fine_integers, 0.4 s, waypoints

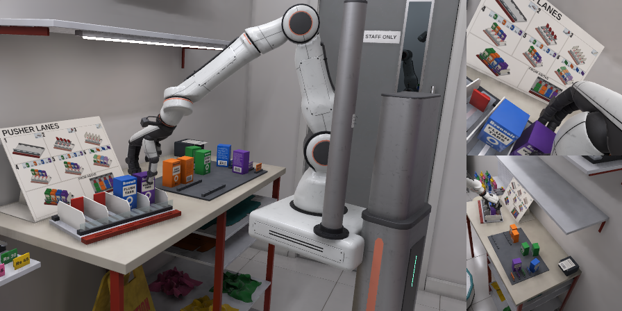R 571 243 119, 1 -1 -100, 100 -3 1, 40, tips 22 36 176, 33 97 178, 9 98 178, -15 61 79, -31 60 72. Base. Camera -509 1142 513, 61 -76 -22, -78 -63 5
57099,24318,11869,22503,21740,74,4032,2174,3586,17634,3342,9730,17802,905,9765,17797,-1464,6095,7896,-3134,5981,7176,0,0,0

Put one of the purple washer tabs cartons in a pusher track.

57048,24316,11700,22491,21718,104,4240,2166,3387,17634,3348,9888,17787,904,9912,17782,-1502,6147,7864,-3065,5971,7171,4,-3,0
